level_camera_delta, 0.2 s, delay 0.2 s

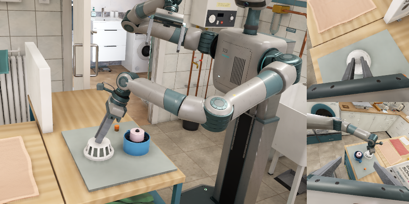R 69 295 1317, -13 73 -67, -99 -14 4, 128. L -157 623 1046, -39 92 -8, -21 0 98, 22. Camera 703, 4 39 92, 100 -9 0

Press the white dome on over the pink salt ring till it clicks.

R500500500500500500500 L502470501500500500478
